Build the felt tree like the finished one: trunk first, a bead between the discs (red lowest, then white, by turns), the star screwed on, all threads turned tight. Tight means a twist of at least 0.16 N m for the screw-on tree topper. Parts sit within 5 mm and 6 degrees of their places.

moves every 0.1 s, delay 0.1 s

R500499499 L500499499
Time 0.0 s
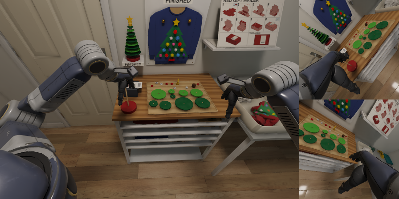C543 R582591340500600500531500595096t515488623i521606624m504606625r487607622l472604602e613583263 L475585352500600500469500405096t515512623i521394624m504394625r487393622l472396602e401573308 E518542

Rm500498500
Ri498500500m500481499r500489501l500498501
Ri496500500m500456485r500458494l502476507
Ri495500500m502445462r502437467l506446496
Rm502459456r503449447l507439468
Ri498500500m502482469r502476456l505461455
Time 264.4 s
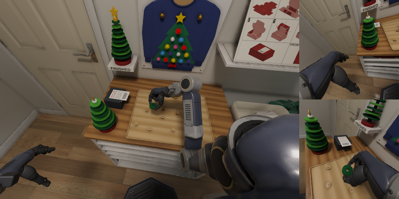C550 R503626347468592478443500582020t515521624i515570625m506544567r490540560l479540553e544631281 L410621274524597509537500407096t515512623i521394624m504394625r487393622l472396602e416612178 E478550

R455472493500504500500m500500497r500501498l500501498
R455472493500504501500
R455472493500504501500m500501498r500501498l500501499
R455471493500504500500
R455472493500504500500
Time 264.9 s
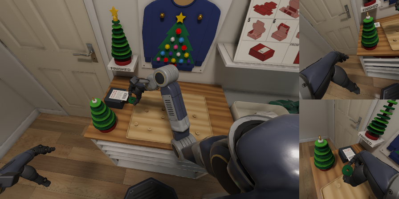C550 R477610344467592480449500586021t515521624i515570625m507545563r490542557l478541551e537626292 L410621274524597509537500407096t515512623i521394624m504394625r487393622l472396602e417612178 E478550

R454473494500504501500r499502499l500501500
R453476493500503501500e475479521
R455480493500502501500
R463487495
R474493496
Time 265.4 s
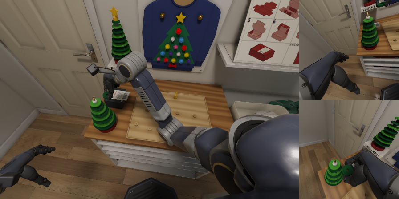C550 R452598340465592482454500589021t515521624i515570625m506545563r490543556l478542551e523615304 L410621274524597509537500407096t515512623i521394624m504394625r487393622l472396602e417612178 E478550

R487497497
hold
hold
hold
hold
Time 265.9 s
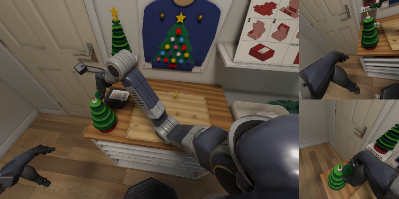C550 R446597340465592482454500589021t515521624i515570625m506545563r490543556l478542551e518612305 L410621274524597509537500407096t515512623i521394624m504394625r487393622l472396602e417612178 E478550

hold
hold
hold
R503500500
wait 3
R494500498
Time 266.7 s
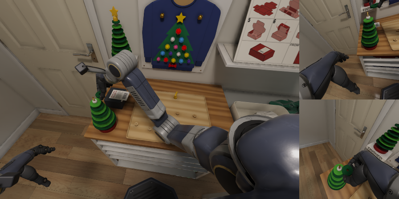C550 R447597340465592482454500589021t515521624i515570625m506545563r490543556l478542551e519613305 L410621274524597509537500407096t515512623i521394624m504394625r487393622l472396602e417612178 E478550

R486500497
R483500496
R484500496
R489501497
R495503499
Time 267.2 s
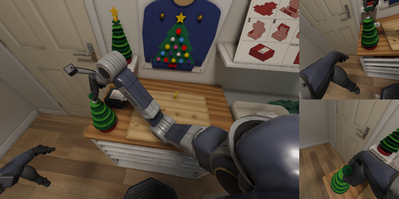C550 R439597338465592482454500589021t515521624i515570625m506545563r490543556l478542551e515611305 L410621274524597509537500407096t515512623i521394624m504394625r487393622l472396602e417612178 E478550

R499507499
R501511499
R501510499
R502507499
R502504499
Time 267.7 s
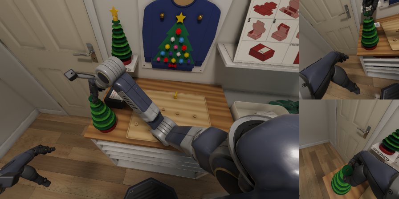C550 R438602338465592482454500589021t515521624i515570625m506545563r490543556l478542551e516613303 L410621274524597509537500407096t515512623i521394624m504394625r487393622l472396602e417612178 E478550

hold
R501499500
hold
hold
R502503499
R502505499
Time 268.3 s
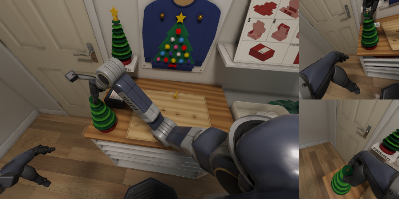C550 R437603338465592482454500589021t515521624i515570625m506545563r490543556l478542551e516613303 L410621274524597509537500407096t515512623i521394624m504394625r487393622l472396602e417612178 E478550

hold
R501500500
R501500500
hold
Rt501510498i501490498
Rt500503500i500497500
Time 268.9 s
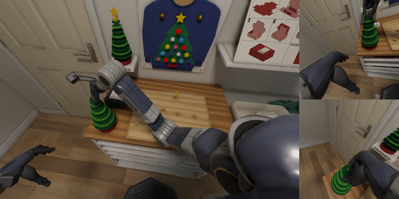C550 R438604338465592482454500589021t515521624i515570625m506545563r490543556l478542551e517614302 L410621274524597509537500407096t515512623i521394624m504394625r487393622l472396602e417612178 E478550

R501499499t500499500i500501500
R501497499t500498500i500502500
R502496499t500497500i500503500
R503490500t500496500i500504500
R505484502t500493500i500509500m500499505r500498504l501498503
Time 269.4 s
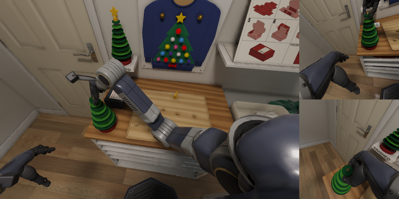C550 R438603338465592482454500589026t515518624i515573626m506545563r490543556l478542551e517614303 L410621274524597509537500407096t515512623i521394624m504394625r487393622l472396602e417612178 E478550

R515479507m500499506r500499503l500499503
R524478511m500500506r500498506l501498505
R519486508t500499500m500500506l500499503
Rm500500505r500500504
Rr500500502l500500502
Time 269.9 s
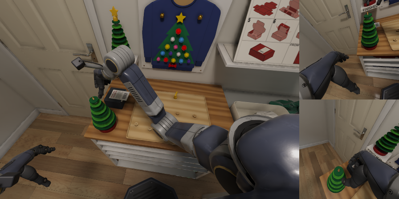C550 R445594342465592482454500589035t515512624i515581626m506544572r490541562l478540556e516610307 L410621274524597509537500407096t515512623i521394624m504394625r487393622l472396602e417612178 E478550

Rm500500502r500500502
R501499499r500500502
Rr500500502l501500502
Rt500499500i500501500m500500501
Rt500494501i502507501m499501512
Rt500486501i505516501m498514535
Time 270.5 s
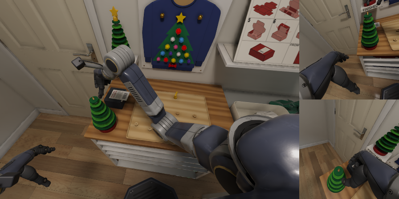C550 R445594342465592482454500589036t515512624i515582626m506544575r490541566l479539559e517610307 L410621274524597509537500407096t515512623i521394624m504394625r487393622l472396602e417612178 E478550

Rt500480499i506518499m499537546r500499500
Rt500482498i506516498m501557537
Ri504509498m502542518
Rm501526502
Ri501501500m500512499
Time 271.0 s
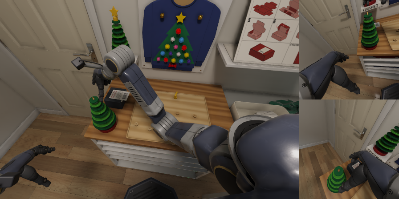C550 R445594342465592482454500589096t515489623i523605624m506597627r490540566l479539559e517610307 L410621274524597509537500407096t515512623i521394624m504394625r487393622l472396602e417612178 E478550

hold
hold
hold
R511499505t500513501i500492501m500492500
R523500511t500516501i500488501m500488500
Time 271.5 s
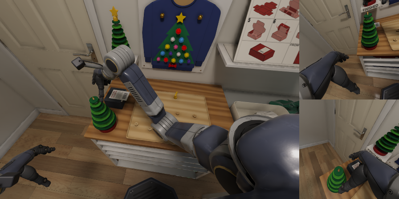C550 R445594342465592482454500589096t515488623i524605624m506606626r490540566l479539559e517610307 L410621274524597509537500407096t515512623i521394624m504394625r487393622l472396602e417612178 E478550

R535502516t500514501i500487501m500489500
R543504519t500512500i500489500m500489500
R545507521502497498500t500513500i500489500m500488500
R545510521503493496500t500513500i500490500m500488500
R544514520504491496500t500511500i500490500m500488500
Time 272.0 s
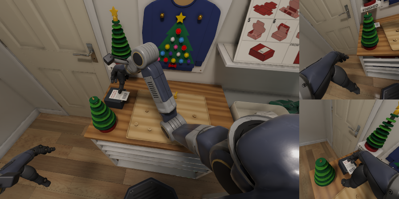C550 R465597352467593483451499587059t515512624i523585626m506587626r490540566l479539559e526613308 L410621274524597509537500407096t515512623i521394624m504394625r487393622l472396602e417612178 E478550

R543517519505491496500t500509500i500489500m500488500
R543519518504491495500t500509500i500488500m500488500
R543519518504490495500t500501499i500497499m500498499
R543519518505490495500t501515496i499491498m500492497r500500498l500500499
R543519518505490496500t500501500i500498500m500498500r500500501l500499500
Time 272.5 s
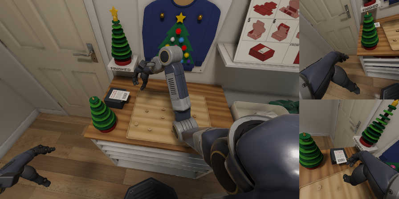C550 R490607363478596485436497577034t515523624i523571625m506573625r490540566l479539559e538617307 L410621274524597509537500407096t515512623i521394624m504394625r487393622l472396602e417612178 E478550

R542519518505490496500t501512498i500491499m500492499r500500499l500500499
R542520518505490495500t500496502i501500501m500500502r500500501l500500501
R542519518505490495500t501505499i500497499m500497499l501500500
R542519518505491495500t499494502i500503501m500501501l501500501
R542519518505491495500
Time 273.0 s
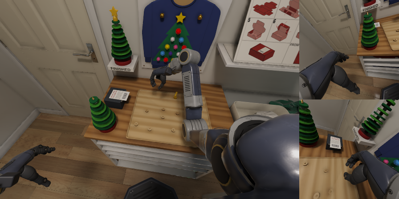C550 R513618374489599491422497563020t516531623i523565625m506566625r490540566l479539559e548618306 L410621274524597509537500407096t515512623i521394624m504394625r487393622l472396602e417612178 E478550

R542519518505490495500t499495501
R542520518505489495500t500498500
R541523517505490495500
R538526515504492496500
R533529513503495498500
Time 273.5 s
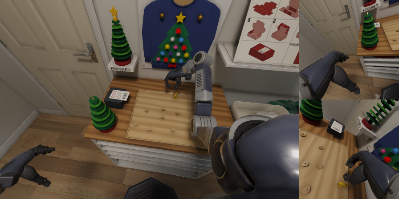C550 R536630384498600498412499547026t515526624i523567626m506567625r490540566l479539560e556615309 L410621274524597509537500407096t515512623i521394624m504394625r487393622l472396602e417612178 E478550

R524525510502498499500
R514519506
R506510502
hold
hold
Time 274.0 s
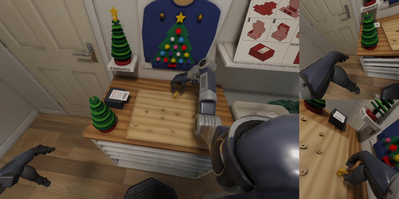C550 R546641389500600500410500544026t515526624i523567626m506567625r490540566l479539560e560613309 L410621274524597509537500407096t515512623i521394624m504394625r487393622l472396602e417612178 E478550

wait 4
R499499499
hold
hold
hold
R500508499
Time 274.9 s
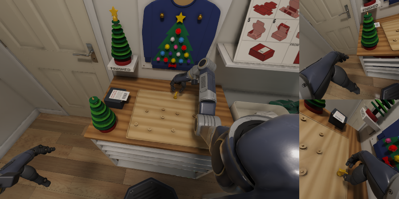C550 R545641389500600500410500545026t515526624i523567626m506567625r490540566l479539560e560614309 L410621274524597509537500407096t515512623i521394624m504394625r487393622l472396602e417612178 E478550

R500517499
R500520499
R500517499
R500510499
hold
